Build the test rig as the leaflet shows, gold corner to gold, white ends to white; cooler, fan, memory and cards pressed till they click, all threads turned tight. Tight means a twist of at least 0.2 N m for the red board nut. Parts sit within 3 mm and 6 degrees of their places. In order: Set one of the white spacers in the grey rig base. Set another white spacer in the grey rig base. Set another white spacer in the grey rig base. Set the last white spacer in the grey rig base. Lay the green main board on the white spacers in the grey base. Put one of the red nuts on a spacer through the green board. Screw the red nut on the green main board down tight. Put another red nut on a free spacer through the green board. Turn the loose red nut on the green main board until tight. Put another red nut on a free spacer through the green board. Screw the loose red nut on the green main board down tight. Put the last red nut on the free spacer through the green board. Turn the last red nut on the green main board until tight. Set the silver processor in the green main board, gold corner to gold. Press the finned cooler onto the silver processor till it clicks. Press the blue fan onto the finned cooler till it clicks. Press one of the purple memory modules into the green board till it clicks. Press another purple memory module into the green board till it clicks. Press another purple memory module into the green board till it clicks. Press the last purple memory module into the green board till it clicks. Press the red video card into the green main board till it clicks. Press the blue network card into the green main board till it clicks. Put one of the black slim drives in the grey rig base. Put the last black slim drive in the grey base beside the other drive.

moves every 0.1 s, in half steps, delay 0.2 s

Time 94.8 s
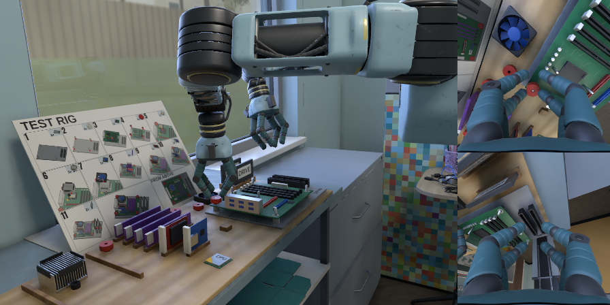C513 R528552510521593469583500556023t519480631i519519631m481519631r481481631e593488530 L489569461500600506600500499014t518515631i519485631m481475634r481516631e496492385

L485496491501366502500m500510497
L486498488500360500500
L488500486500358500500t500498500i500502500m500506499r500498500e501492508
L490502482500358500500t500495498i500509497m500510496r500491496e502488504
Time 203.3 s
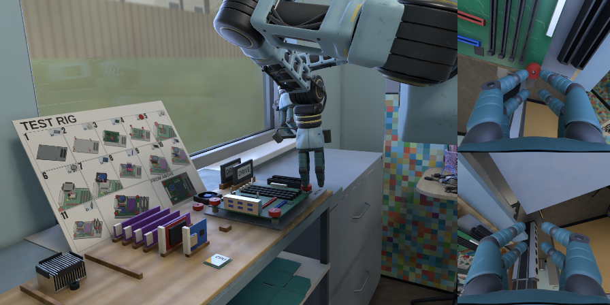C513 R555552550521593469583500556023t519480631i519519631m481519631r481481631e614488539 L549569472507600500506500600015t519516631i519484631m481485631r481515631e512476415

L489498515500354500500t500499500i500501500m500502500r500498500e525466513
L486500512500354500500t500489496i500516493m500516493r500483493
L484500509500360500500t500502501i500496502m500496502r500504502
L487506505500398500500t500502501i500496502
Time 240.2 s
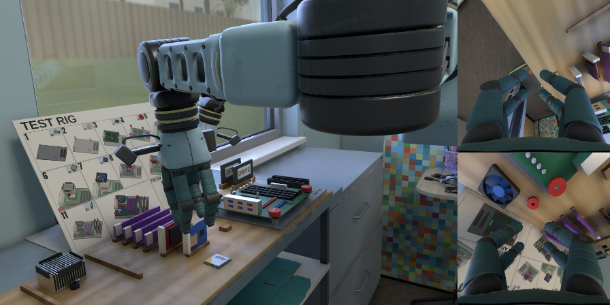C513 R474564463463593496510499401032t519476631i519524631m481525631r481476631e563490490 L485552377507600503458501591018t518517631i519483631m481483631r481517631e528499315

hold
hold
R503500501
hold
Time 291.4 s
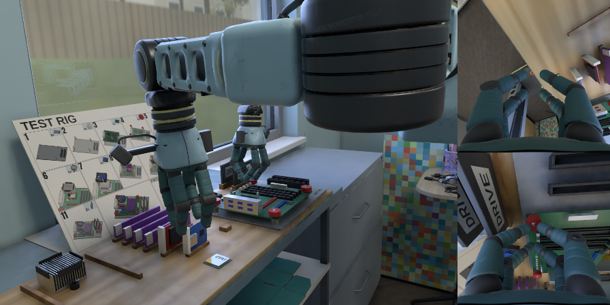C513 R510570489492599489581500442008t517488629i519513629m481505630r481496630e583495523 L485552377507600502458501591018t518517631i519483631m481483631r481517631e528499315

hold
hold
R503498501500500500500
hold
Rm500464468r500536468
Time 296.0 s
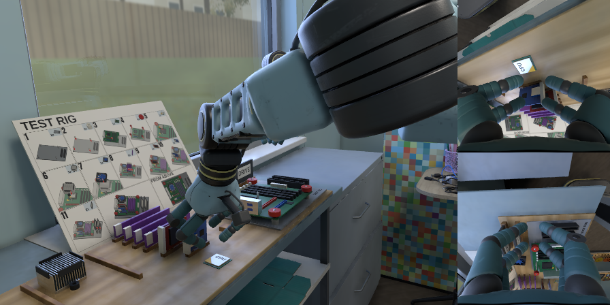C513 R530552519492599489582500443017t519483631i519516632m481517631r481483631e609487537 L489572400474592529423499436028t519523610i519479611m481479610r481521609e527498316

hold
hold
L502498499500498500500
R502498499
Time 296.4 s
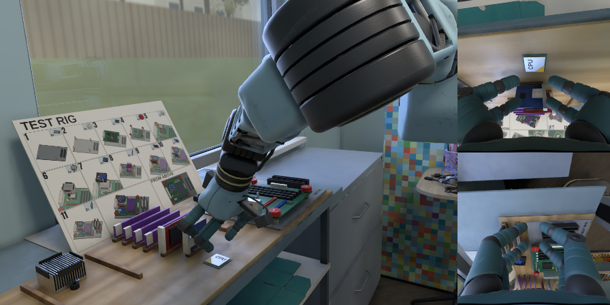C513 R530552519493599489582500443017t519483631i519516632m481517631r481483631e609487537 L489574403466590528437500422036t519526611i519474611m481474611r481526611e524498318

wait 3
L502500499
R501498497
hold
L501500497
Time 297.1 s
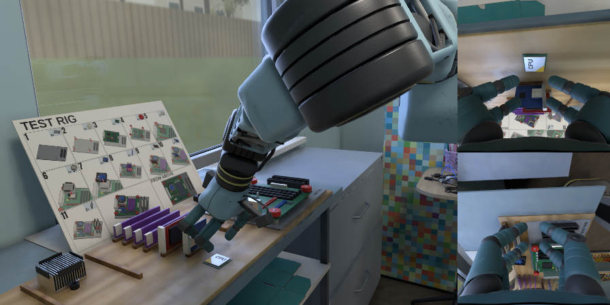C513 R530552519493599489582500443017t519483631i519516632m481517631r481483631e609487537 L489574403466590527438500422037t519526611i519474611m481474611r481526611e524498318

hold
hold
hold
L502512499
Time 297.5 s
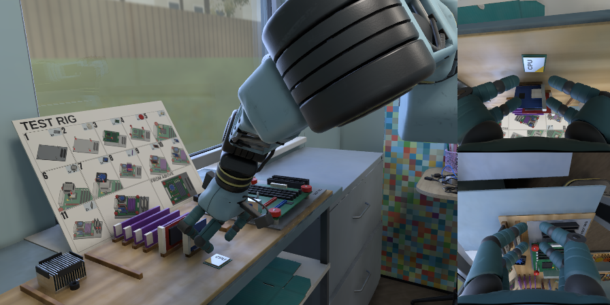C513 R529552519493599489582500443017t519483631i519516632m481517631r481483631e609487537 L489574402466590527438500422037t519526611i519474611m481474611r481526611e524498318

L502526499500498500500
L502536499
L502538499
L503526501
L502514499
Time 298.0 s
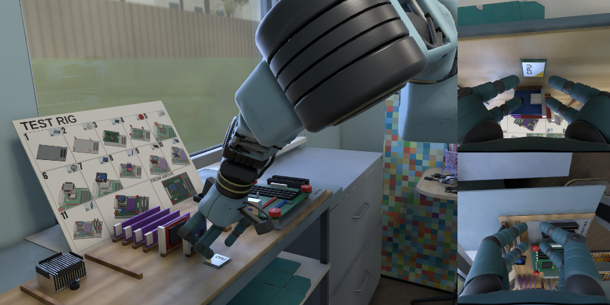C513 R529552519493599489582500443017t519483631i519516632m481517631r481483631e609487537 L489578402466590527438500421037t519526611i519474611m481474611r481526611e522498319

hold
L502500499
hold
hold
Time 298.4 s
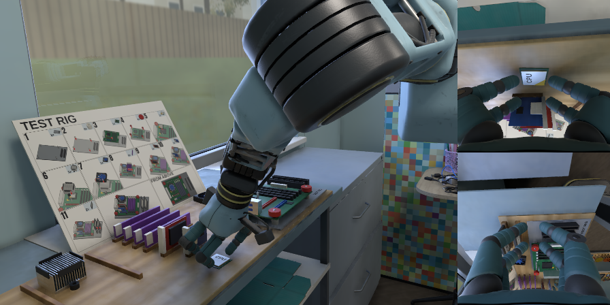C513 R530552519493599489582500443017t519483631i519516632m481517631r481483631e609487537 L489581402466590527438500421037t519526611i519474611m481474611r481526611e521498320

L502500499
L502502499499498503500
L502504499
L503506501
L503506501
L502498499
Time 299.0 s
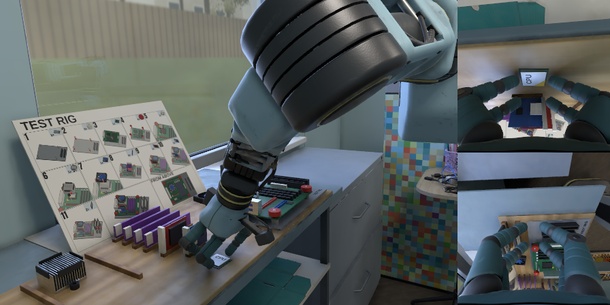C513 R530552519492599489582500443017t519483631i519516632m481517631r481483631e609487537 L489582403465590526439499421036t519526611i519474610m481474611r481526611e520498321

hold
hold
hold
hold
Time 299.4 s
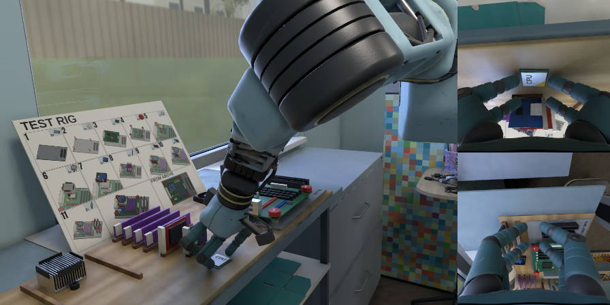C513 R529552519493599489582500443017t519483631i519516632m481517631r481483631e609487537 L489582403465590526439499421036t519526611i519474611m481474611r481526611e520498321

Li500499500
hold
Lt500497498i500503498m500503498r500497498
hold
Lt500496499i500504499m500503499r500496499
Lt500495500i500504500m500505500r500496500
Lt500495500i500505500m500505500r500495500
Lt500495500i500505500m500505500r500495500
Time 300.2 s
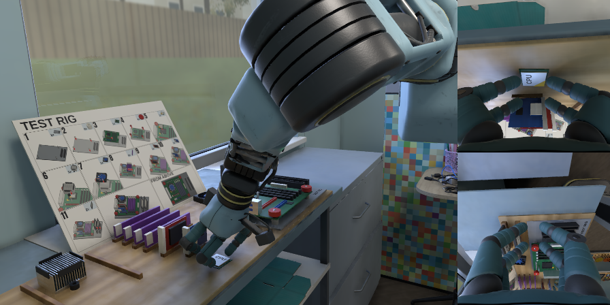C513 R529552519493599489582500443017t519483631i519516632m481517631r481483631e609487537 L489582402465590526439499421030t519523609i519477609m481477609r481523609e520498321

Lt500495500i500505500m500505500r500495500
Lt500499500i500501500m500505500r500495500
Lt500500499m500505500r500495500
L502502499t500500499m500505500r500495500
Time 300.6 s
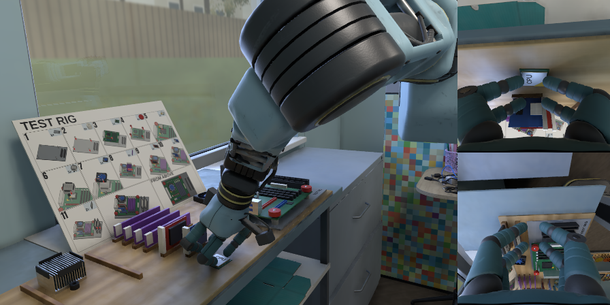C513 R530552519492599489582500443017t519483631i519516632m481517631r481483631e609487537 L489581402465590526439499421023t519519610i519480610m481482609r481518609e520498321

Lm500505500r500495500
Lm500505500r500495500
L502502499m500505500r500495500
Lm500505500r500495500
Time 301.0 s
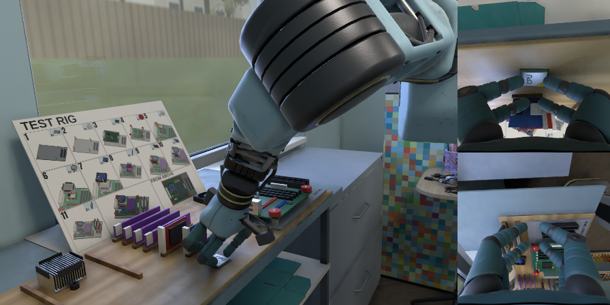C513 R530552519493599489582500443017t519483631i519516632m481517631r481483631e609487537 L489582402465590526439499421023t519519609i519480610m481488609r481512609e520498321

Lm500505500r500495500
Li500501499m500501500r500499500
L502500499t500498499i500504498m500501498r500498498
Lt500497499i500506497m500502497r500498497
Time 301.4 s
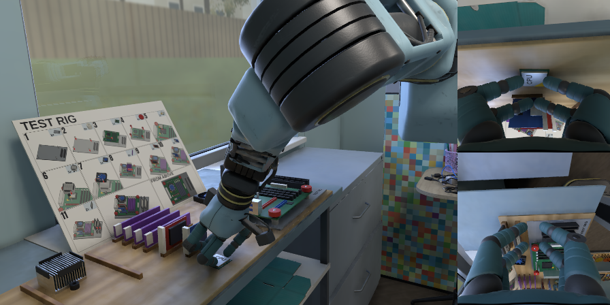C513 R530552519493599489582500443017t519483631i519516632m481517631r481483631e609487537 L489582402465590526439499421023t519519609i519480610m481493608r481507608e520498321

hold
Lm500503498r500497498
L502502499
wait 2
L502496499
L502492499
L502486499
L503478501i500504498m500501500r500499500
L503460501
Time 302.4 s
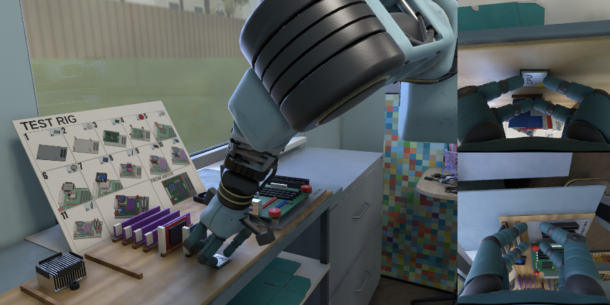C513 R529552519493599489582500443017t519483631i519516632m481517631r481483631e609487537 L489581402465590526439499421023t519519609i519480610m481494608r481506608e521498320

L501438502500504500500
L504422509500524500500m500501499r500499499
L505418517500548500500
L510440528500576500500
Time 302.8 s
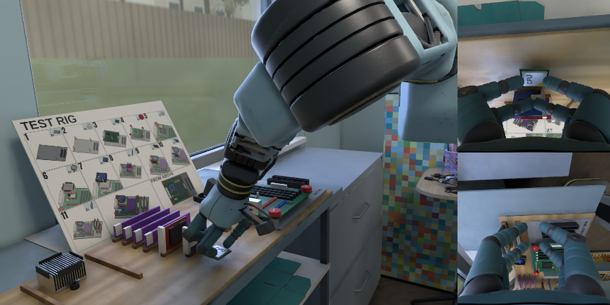C513 R529552519493599489582500443017t519483631i519516632m481517631r481483631e609487537 L489572403466590527436499423023t519519609i519480610m481493608r481507609e524498317

L510466535502592499500
L508486540502602499500t500497498i500505498m500502499
L507494543503606501500i500505497r500498498
L509496544503608501500t500496498i500506497m500502498
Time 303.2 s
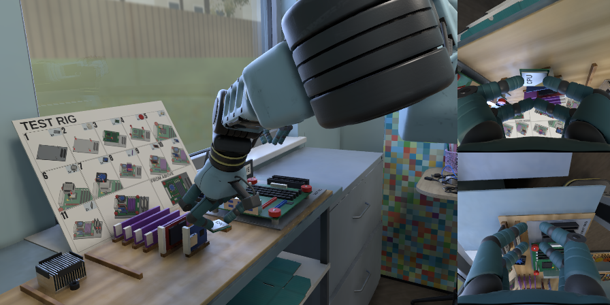C513 R530552519492599489582500443017t519483631i519516632m481517631r481483631e609487537 L491565407480590538411500454023t519519609i519480610m481493608r481507608e525497317

L510496546503608501500
L510496546503608501500
L511496547503608501500m500502499
L513498547502608499500
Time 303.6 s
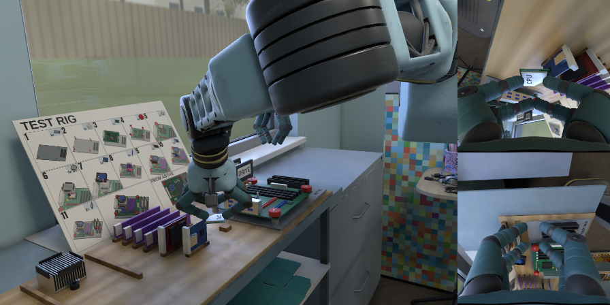C513 R529552519493599489582500443017t519483631i519516632m481517631r481483631e609487537 L492565415505590543401500513023t519519609i519480610m481494608r481507608e516495324

L513498547502608499500
L513498547502608499500
L514498548503608501500
L514496548503606501500
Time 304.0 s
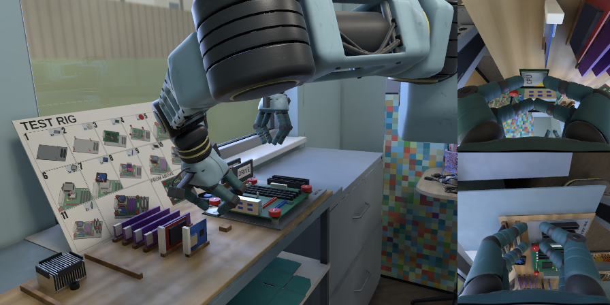C513 R529552519493599489582500443017t519483631i519516632m481517631r481483631e609487537 L494565422530590532427500568023t519519609i519480610m481494608r481507608e505494338

L515498548501606502500
L515498548501606502500
L515498548500608500500
L516498550500608500500
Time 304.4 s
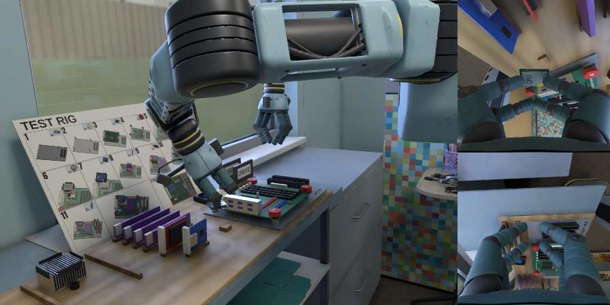C513 R529552519493599489582500443017t519483631i519516632m481517631r481483631e609487537 L496565429543590510479500598023t519519609i519480610m481494608r481507608e497494357

L518498549500606500500e493498624
L517498547501606502500e500490621
L517498547501606502500e510486613
L517498545501606502500e516490610
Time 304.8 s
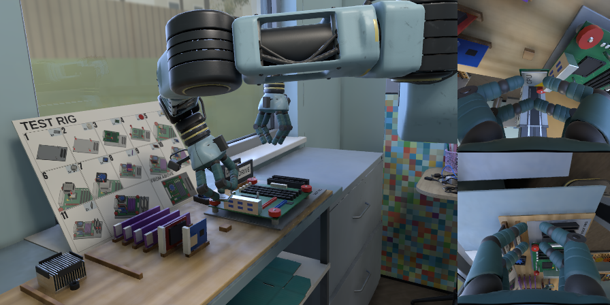C513 R529552519493599489582500443017t519483631i519516632m481517631r481483631e609487537 L499565437541590483540500592023t519519609i519480610m481494608r481507608e495494377

L518498544500608500500
L518500544500608500500
L518498544502606499500
L518498542502606499500
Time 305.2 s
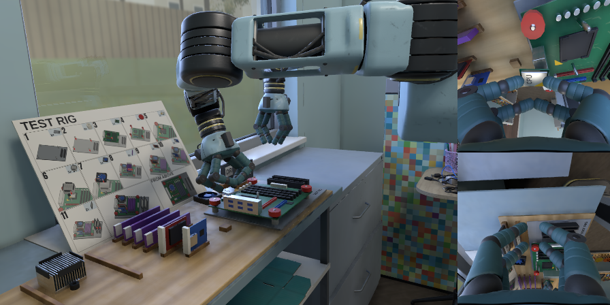C513 R530552519493599489582500443017t519483631i519516632m481517631r481483631e609487537 L501565444523590462585500552023t519519609i519480610m481494608r481507608e498493394

L518500542500606500500
L519502540501606502500
L518508538501600502500
L514516529500580500500
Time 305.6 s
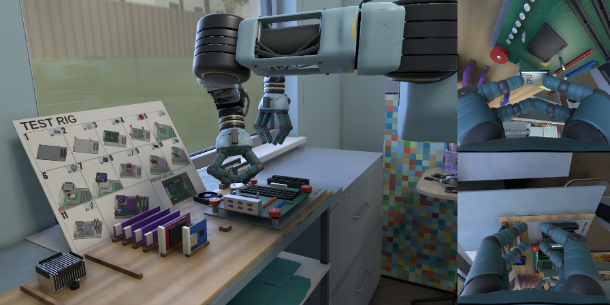C513 R530552519493599489582500443017t519483631i519516632m481517631r481483631e609487537 L503565452498590456600499493023t519519609i519480610m481494608r481507608e502492404

L510524520500554500500
L506520508502530499500
Lt500497498i500505497
L502504499t500498499i500504498m500501500r500499500
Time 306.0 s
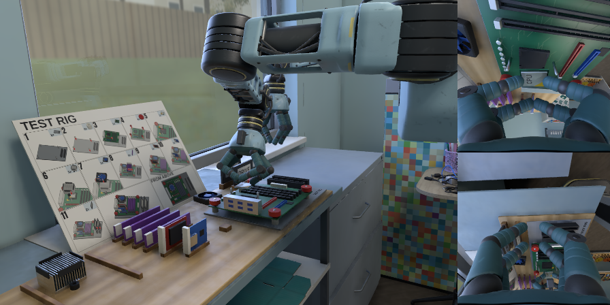C513 R530552519492599489582500443017t519483631i519516632m481517631r481483631e609487537 L505568457479589461588500452023t519519609i519480610m481494608r481507608e504492408

hold
L501500497500500500500
Lm500501499
L499500498
L499504498
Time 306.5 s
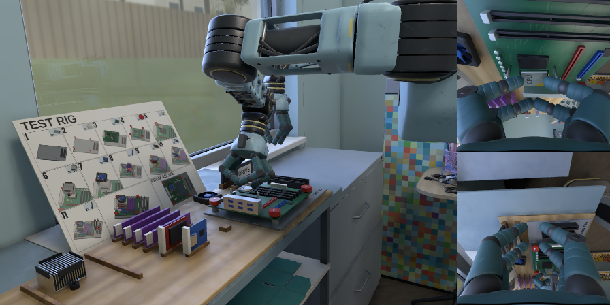C513 R530552519492599489582500443017t519483631i519516632m481517631r481483631e609487537 L505569457478590462586500449023t519519609i519480610m481493608r481507608e504492408

L498508496
L498510496502502499500
L498512496
L498512496
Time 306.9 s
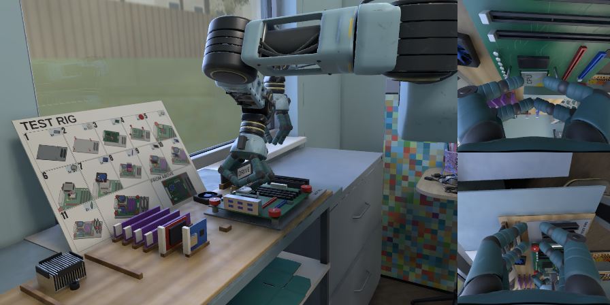C513 R530552519492599489582500443017t519483631i519516632m481517631r481483631e609487537 L504570457478590462586499449023t519519609i519480610m481493608r481507608e504493408

L498512494
L498514494501502497500
L498514496
L498514496
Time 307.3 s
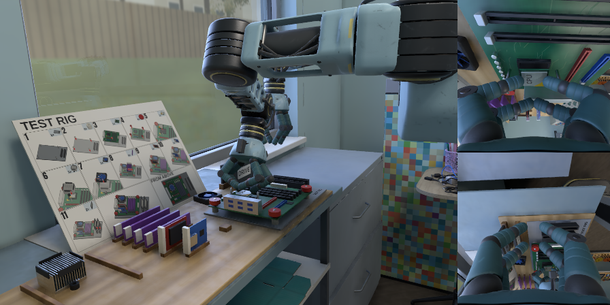C513 R530552519492599489582500443017t519483631i519516632m481517631r481483631e609487537 L504572457478590463585499448023t519519609i519480610m481493608r481507608e504494407

L499512498
L501508497
L502506499
hold
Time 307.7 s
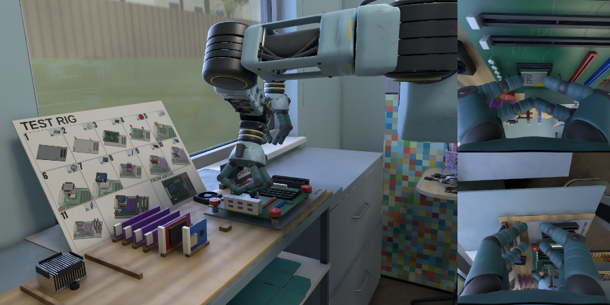C513 R530552519492599489582500443017t519483631i519516632m481517631r481483631e609487537 L504575457478590463585499447023t519519609i519480610m481493608r481507608e504495407

L502502499
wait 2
Lt500499500i500502499r500500499
Lt500501500i500501500m500499500r500499500
Lt500502500i500498500m500498500r500502500
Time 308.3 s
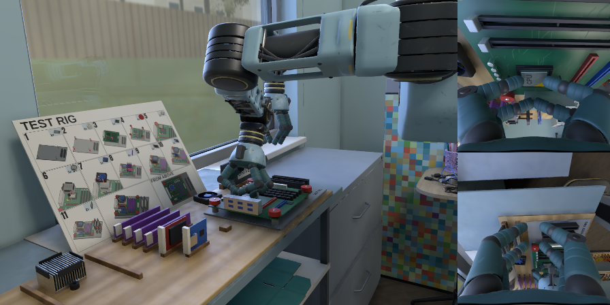C513 R530552519492599489582500443017t519483631i519516632m481517631r481483631e609487537 L504575457479590463585499447023t519519609i519480610m481493608r481507608e504495407

Lt500505500i500495500m500495500r500504500
L501500497t500509502i500491502m500484500r500517500
Lt500509503i500493502m500483501r500517501
Lt500503501i500494502
Lt500499499i500499500m500493501r500507501
hold
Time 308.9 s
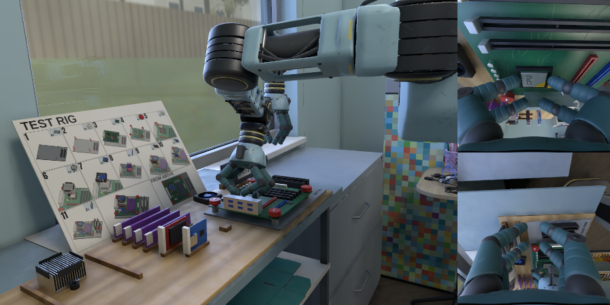C513 R530552519492599489582500443017t519483631i519516632m481517631r481483631e609487537 L504575457479590463585499447038t519527611i519473611m481479609r481521609e504495408

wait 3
L500498496
Li500500499
hold
L498500496
hold
hold
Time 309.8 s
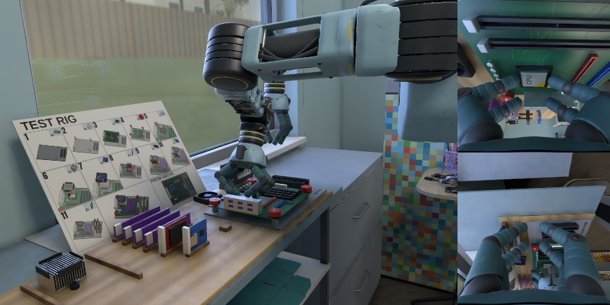C513 R530552519492599489582500443017t519483631i519516632m481517631r481483631e609487537 L504575457478590463585499447035t519526610i519475610m481475610r481525610e504495407

L501488497i500499501
L501472497
L501448497i500498501
L500430496
L500432496i500499500
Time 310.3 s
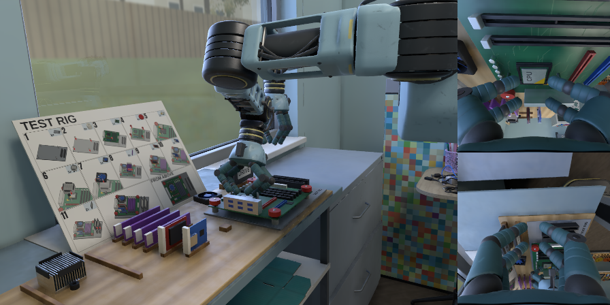C513 R530552519492599489582500443017t519483631i519516632m481517631r481483631e609487537 L504571457478590463585499447036t519526610i519474610m481475610r481525610e504493407

L501446497i500500499
L501468497
L499484498
hold
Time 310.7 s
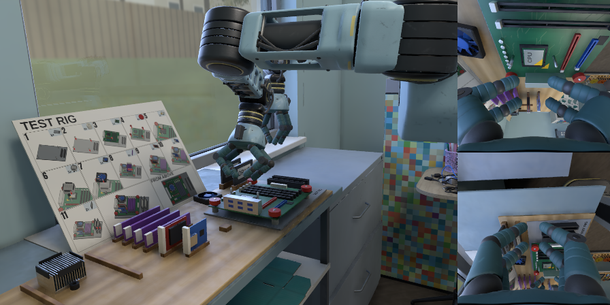C513 R530552519492599489582500443017t519483631i519516632m481517631r481483631e609487537 L504562456478591463585499447035t519526610i519474610m481475610r481525610e503489405

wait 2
Li500499501m500499501
Lt500505507i500495507m500494507r500505507
Lt500517517i500482517m500482517r500518517
Lt500530520i500469520m500468520r500532520
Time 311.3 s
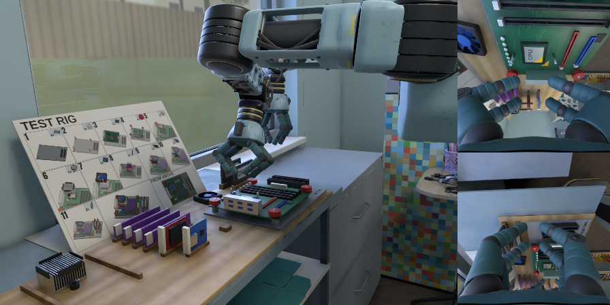C513 R530552519492599489582500443017t519483631i519516632m481517631r481483631e609487537 L504561457478590463585499447035t519526610i519474610m481475610r481525610e503488405

Lt500533514i500469516m500469516r500532516
Lt500522506i500474507m500474507r500526507
Lt500513500
Lt500505500
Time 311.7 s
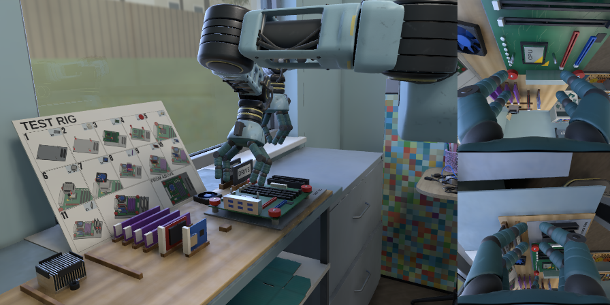C513 R530552519492599489582500443017t519483631i519516632m481517631r481483631e609487537 L504561457478590463585499447098t519558631i519445631m481444631r481556631e503488405

hold
R502498499 L500498496500498500500t500494500i500506500m500506500r500494500
R506498504 L492492490502488499500t500488500i500512500m500512500r500488500e498492496
R508498510 L478486479504474498500t500488500
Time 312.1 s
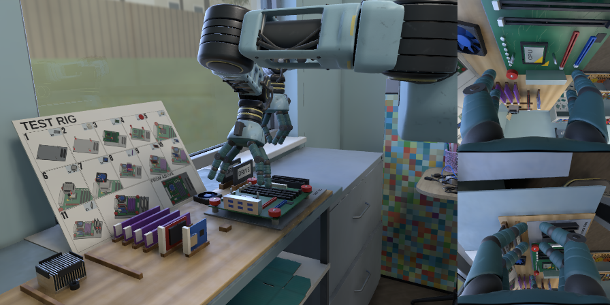C513 R530552519492599489582500443017t519483631i519516632m481517631r481483631e609487537 L504561456479590463585499447112t519565631i519435631m481435631r481565631e503488405

R512498514 L455486460507450497500t500489500i500511500m500510500r500489500
R512498514 L434490441510426498500t500489500i500511500m500510500r500489500
R510498509 L415494427513408499500t500489500i500511500m500511500r500489500
L410496418513400499500t500496500i500509500m500510500r500491500
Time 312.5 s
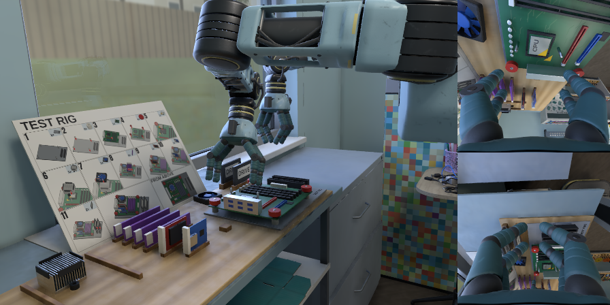C513 R531552521492599489582500443017t519483631i519516632m481517631r481483631e611487538 L498560451489592462595499469085t519550631i519449631m481448632r481551632e500487399

L406498415513396501500t500496500i500504500m500503500r500497500
R502500499 L406498415514396503500i500503500m500503500r500497500
L408498415514394507500t500496500i500504500m500503500r500496500
L410498414512396508500t500499500i500502500m500502500r500498500
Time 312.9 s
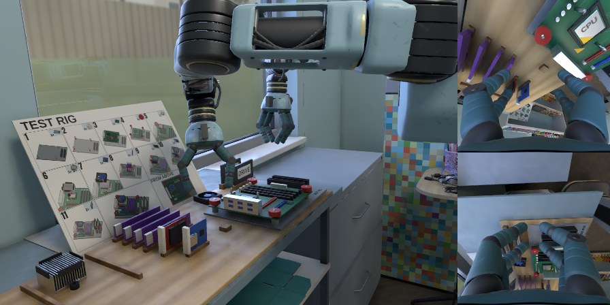C513 R532552522492599489582500443017t519483631i519516632m481517631r481483631e612487538 L483559439510595470596499527071t519543631i519456631m481456632r481544632e496489383

L408498415511396511500t500496500i500505500m500505500r500495500
L411500416509396511500t500501500i500499500m500500499r500501500
L411500416508396514500t500501500e507502432
R502498499 L411500416506394515500e508500440
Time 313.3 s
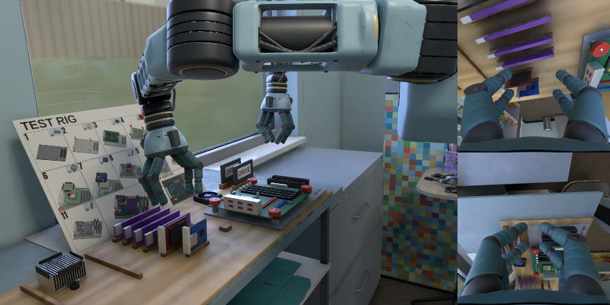C513 R532552522492599489582500443017t519483631i519516632m481517631r481483631e612488538 L467559425519597485564499577064t519540631i519460631m481459631r481540632e495490368

L412498418504396516500m500499500e508498451
L412496418501396517500
L413498417499396518500
L414498419496394517500
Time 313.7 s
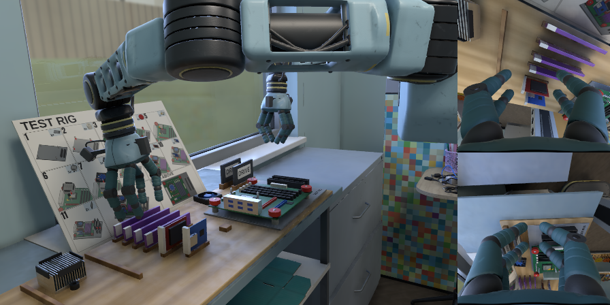C513 R532552522492599489582500443017t519483631i519516632m481517631r481483631e612488538 L452559412516599499508500600068t519542631i519458631m481458631r481542632e497490359

L414498419494394516500
L412502419493396514500
L419520425490402513500
L427538435489412511500
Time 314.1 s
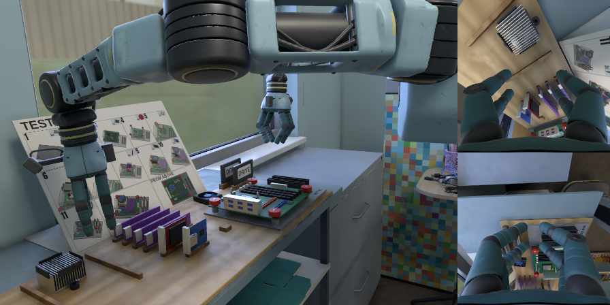C513 R532552522492599489582500443017t519483631i519516632m481517631r481483631e612488538 L437560398506600503450500586068t519542631i519458631m481458631r481542632e497491356

L451548455492440508500
L475548476496468506500
L492534492
hold
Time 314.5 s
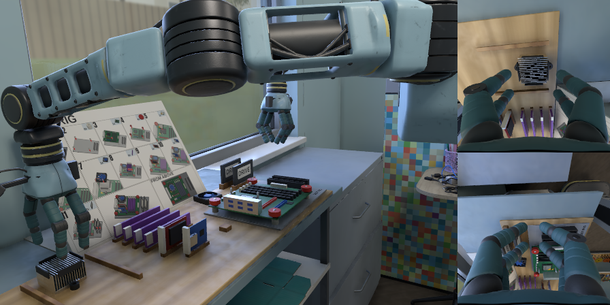C513 R532552522493599489582500443017t519483631i519516632m481517631r481483631e612488538 L427566390502600501420501560068t519542631i519458631m481458631r481542632e496495361

hold
hold
hold
hold
hold
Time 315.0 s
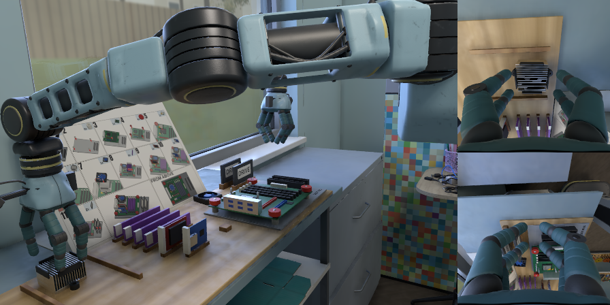C513 R532552522493599489582500443017t519483631i519516632m481517631r481483631e612488538 L427569389500600500419500559068t519542631i519458631m481458631r481542632e496496361

L505498502
L507498501
hold
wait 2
L504506498
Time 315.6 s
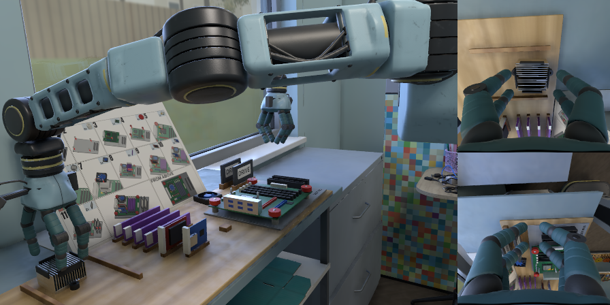C513 R532552522493599489582500443017t519483631i519516632m481517631r481483631e612488538 L427569390500600500419500559068t519542631i519458631m481458631r481542632e496496361

L506516498498500501500
L507528497
L507534495
L505532496
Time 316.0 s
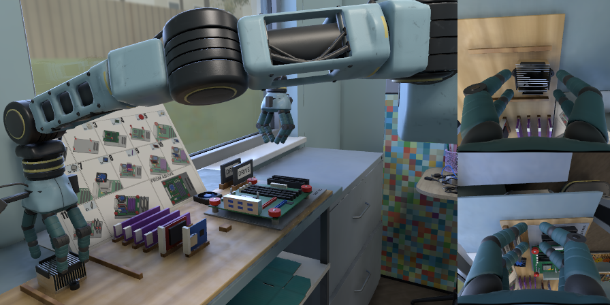C513 R532552522493599489582500443017t519483631i519516632m481517631r481483631e612488538 L427571389500600500419500559068t519542631i519458631m481458631r481542632e496497361

L504526498
L504516500
hold
hold
